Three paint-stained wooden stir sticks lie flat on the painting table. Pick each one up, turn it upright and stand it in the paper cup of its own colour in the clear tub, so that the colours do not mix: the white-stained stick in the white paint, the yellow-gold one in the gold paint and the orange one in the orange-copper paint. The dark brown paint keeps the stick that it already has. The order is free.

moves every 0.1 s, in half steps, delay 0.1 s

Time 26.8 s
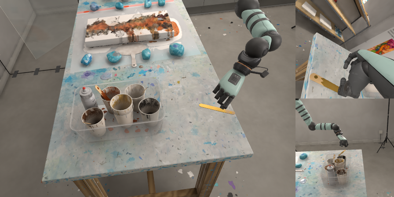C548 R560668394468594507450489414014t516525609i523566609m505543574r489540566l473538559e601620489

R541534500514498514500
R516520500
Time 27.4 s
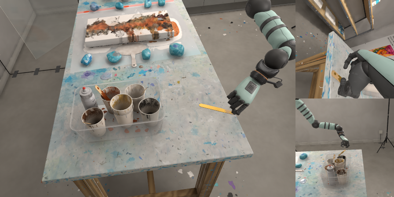C548 R573676395455588517452492413014t516525609i523566609m505543574r489540566l473538559e608616482

R498526499
R497530500
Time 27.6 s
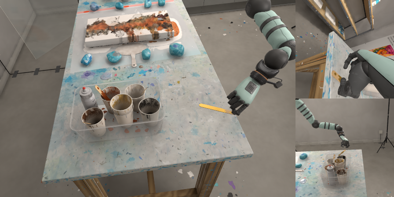C548 R573677394455588517452492413014t516525609i523566609m505543574r489540566l473538559e608616482

R497530500t500502500i500499501
R498526499t500505500i500496501
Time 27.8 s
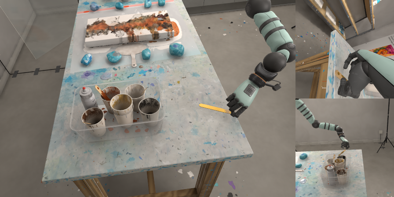C548 R572680394455588517452493413014t516525609i523566609m505543574r489540566l473538559e608616482

R500520500i500495500
R502510501t500504500i500495500
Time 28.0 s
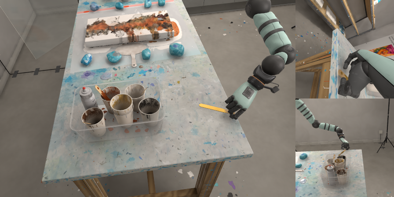C548 R572683394455588517452492413012t516527609i523565610m505543574r489540566l473538559e608616481

R502506501i500495500
R500504503i500495500
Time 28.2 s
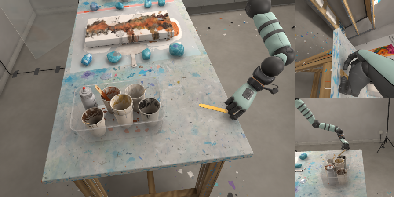C548 R572684394455588517452492413007t516530609i522562609m505543574r489540566l473538559e608616481

Rt500502500i500495501
Rt500503499i500495500
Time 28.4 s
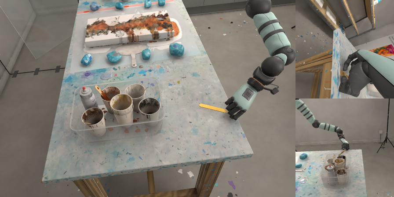C548 R572684394455588517452492413005t516531609i522559609m505543574r489540566l473538559e608616481

Rt500501499i500499499
Rt501505497i500496497m500500497r500500498l500500498
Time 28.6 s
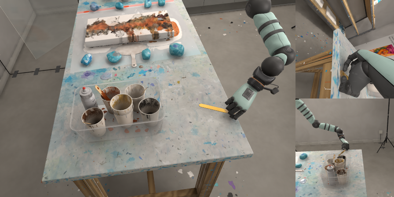C548 R572684394456588517452492413004t515531609i522558610m505543574r489540566l473538559e608616481

Rt501509495i499493495r500500497
R500500503m500500497l500500497
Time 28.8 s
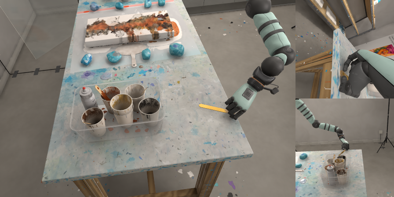C548 R572684394456588517452492413004t515531608i522558609m505543574r489540566l473538559e608616481

R500488503t501510496i499491496m500500497r500500497
R496472502498502499500t502508497i499492497m500500497r500500497l500500498
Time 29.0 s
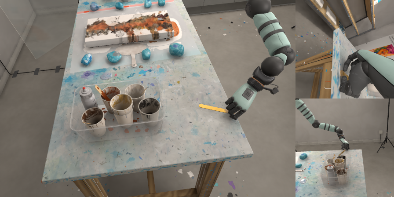C548 R572684394456588517452492413004t515531608i522558609m505543571r489540563l473538557e608616481

R488454498491506492500t502505498i500495498m500500497l500500498
R481444498484510487500m500500497r500500497l500500498
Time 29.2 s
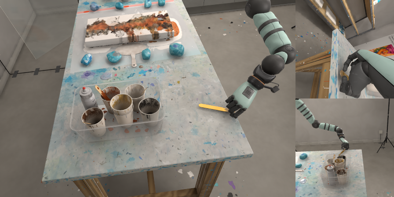C548 R572681394456588517451492413004t514531608i522558610m505543569r489540562l473538556e608616482

R477444499483512486500m500500497l500500498
R476452498486510489500m500500497r500501498l500501498
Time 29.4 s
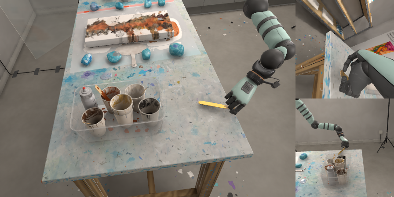C548 R571677394459590514449490415004t515531608i522558610m505543568r489540561l473538555e606618484

R486472499492506494500t501505498m500501498
hold
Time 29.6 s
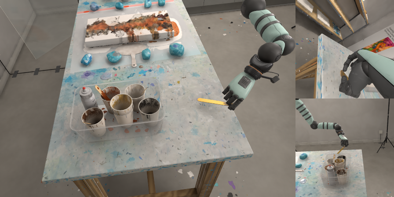C548 R568671394465593510444488418004t515531608i522558610m505543566r489540559l473538554e605618486

Rr500501499l500501499
hold
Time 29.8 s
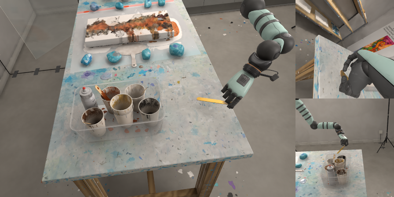C548 R567669394467594508443487419005t515531608i522558610m505544565r488541558l473539553e604619486

R497498497
R485482496495504496500
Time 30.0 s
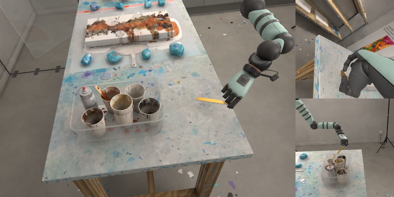C548 R567669394467594508443487419005t515531608i522558610m505544565r488541558l473539552e604618486

R469462493489508491500
R450442488484510487500
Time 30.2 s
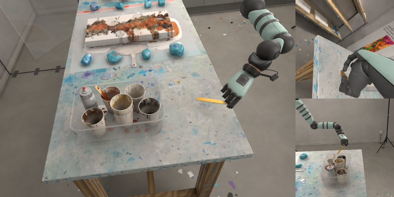C548 R567668393467594508442487419005t515531608i522558610m505544565r488542558l472539552e604618485

R437428485480512486500
R429422483479512485500
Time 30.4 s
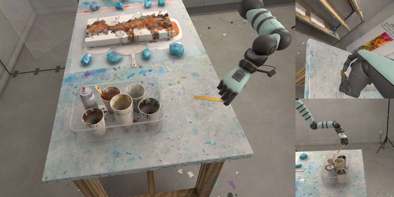C548 R563663392471596505439485422005t515531608i522558610m505544565r488542558l472539552e602618485

R427424485479512485500
R424426482477512484500
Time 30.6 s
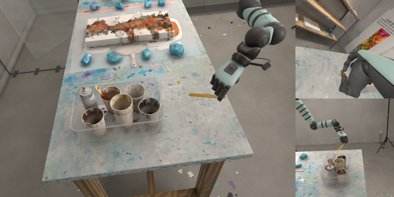C548 R554653390478598496433483427005t515531608i522558610m505544565r488542558l472539552e598618484

R423428481477512484500
R420432484478514482500
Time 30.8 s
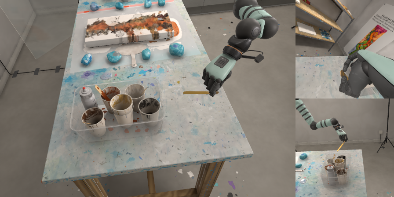C548 R546645387484598489429481432005t515531608i522558610m505544565r488542558l472539552e594617482

R419436483478514482500
R415440485477514484500
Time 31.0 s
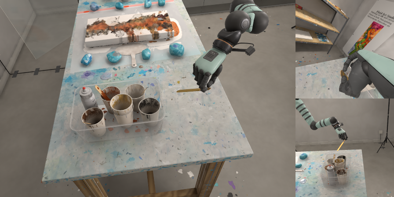C548 R537637385490598481424480438005t515531608i522558610m505544565r488542558l472539552e590615480

R410444486479514485500
R408452487480514484500
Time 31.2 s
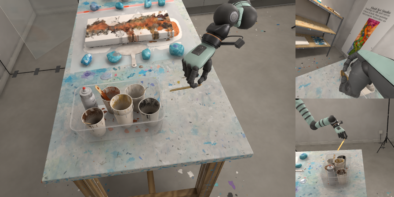C548 R528630383495596474420480443005t515531608i522558610m505544565r488542558l472539552e584614478

R406456485480516484500
R404464491481518485500
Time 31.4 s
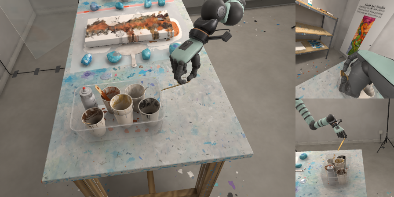C548 R518625381499594467416481449005t515531608i522558610m505544565r488542558l472539552e578612477

R401470492481518485500t501506498i499494496m500500499r500501499
R398478492481516485500t501507498i499493496l500501499
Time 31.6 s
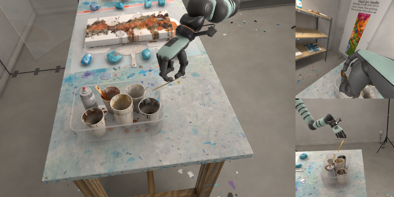C548 R510621380502592462413483455005t515531608i522558610m505544565r488542558l472539552e572609476

R395484492480516484500t501508497i499492495r500501499
R397492493478514482500t502509496m500501499
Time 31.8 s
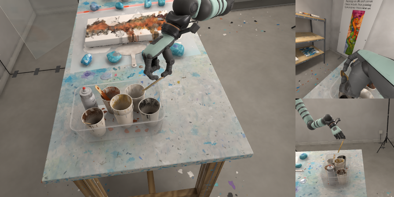C548 R496618379505589454408486463005t515531609i522557609m505544564r488543557l472540552e564606476

R400500493478512482500t502510496i499491495r500500499
R417506494483510483500
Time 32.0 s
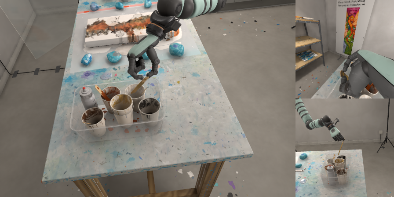C548 R488616378507586449406489468005t515531609i522557609m505544564r488543557l472540551e556602476

R440506495486508489500
R468504498492504494500
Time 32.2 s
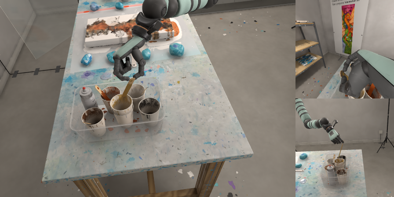C548 R475617377511580441404494474005t515531609i522557609m505545563r488543556l472540551e549597476

R490502500t502509496i499493496
Rt502506497i500495497
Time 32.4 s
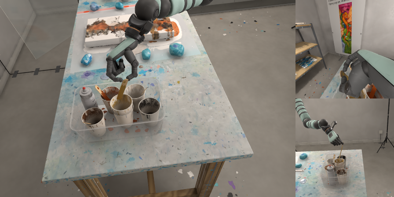C548 R472617376512578439403496475005t515531609i522557609m505545563r488543556l472540551e546595476

Rt502505498i500496498
Rm500499501r500500501
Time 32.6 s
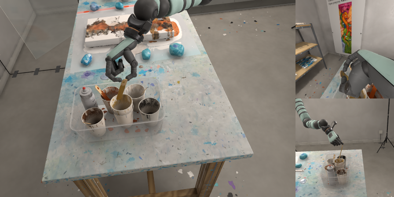C548 R471617376513578439403496475005t515531609i522557609m505545563r488543556l472540551e546595476

hold
R502512501l500499501
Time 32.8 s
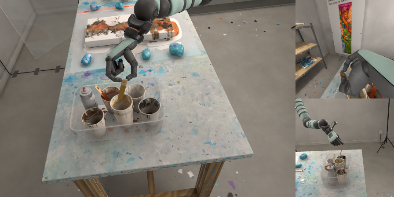C548 R471617376513578439403496475005t516530609i522557609m505545563r488543556l472540551e546595476

R500532503
R499556507
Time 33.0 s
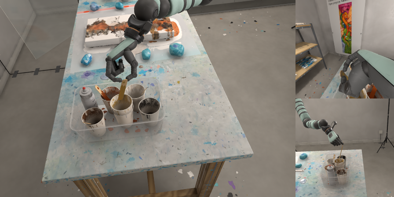C548 R471618376513578439403496475005t516530609i522557609m505544564r488543557l472540551e546595476

R498576509
R495584509
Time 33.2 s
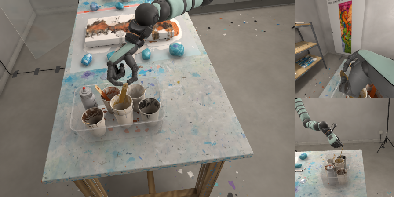C548 R471622377513578439403496475005t516530609i522557609m505544564r488543557l472539552e547596477

R494580508
R494566508
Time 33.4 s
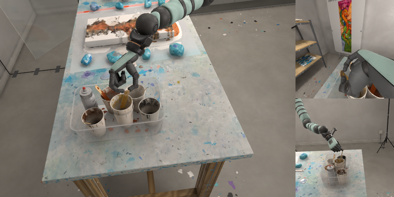C548 R471633378513578439403496475005t516530609i522557609m505544564r488543557l472539552e547597478

R496548505
R497528503
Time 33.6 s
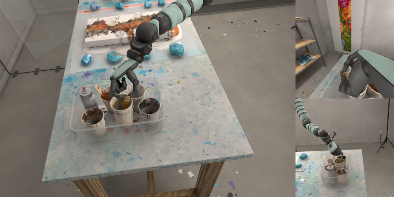C548 R470641379513578439403496475005t516530609i522557609m505544564r488543557l472539552e547597478

hold
R500502500
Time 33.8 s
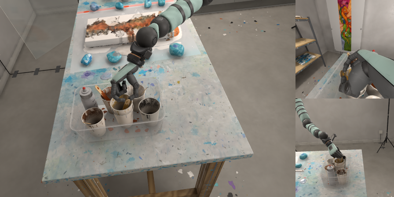C548 R470644379513578439403496475005t516530609i522557609m505544564r488543557l472539552e547597478

hold
hold
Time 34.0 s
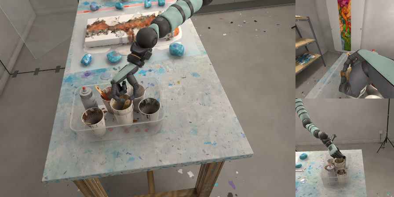C548 R470645379513578439403496475005t516530609i522557609m505544564r488543557l472539552e547597478

R499500502i500497499
R499500504t500502499i500499499
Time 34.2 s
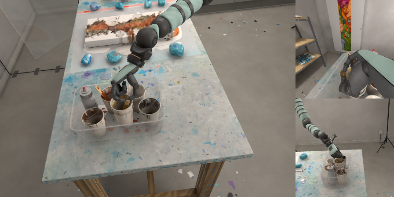C548 R470645379513578439403496475005t516530609i522557609m505544564r488543557l472539552e547597478

Rt500499500i500501500
hold
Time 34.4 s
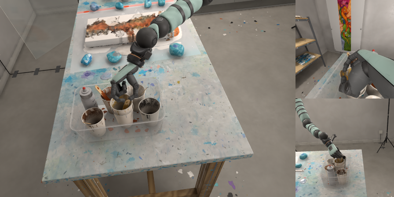C548 R470644379513578439403496475005t516530609i522557609m505544564r488543557l472539552e547597478

Rt500498500i500501500
R499496502t500497500i501505500m500499503r500499503l500499502
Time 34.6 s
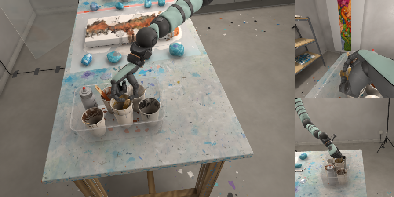C548 R470645380513578439403496475006t516530609i522558609m505544564r488543557l472539552e547597478

R497478510t500495499i501508500m500500506r500498506l500499504
R495458525i501508500m500499507r500498507l500499505
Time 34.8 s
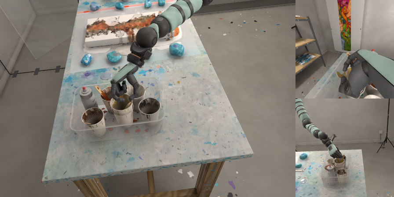C548 R470644380513578439403496475008t516529609i522559609m505544564r488542557l472539552e547597478

R492440545t500498499m500500506r500499505l500499505
R488426560m500500504r500499504
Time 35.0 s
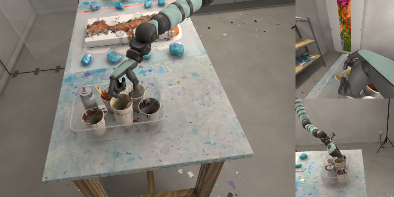C548 R469640382512578439403496476013t516526608i523565609m505544569r489541562l473538556e547599481

R485424573m500500503
R483428574l500500501
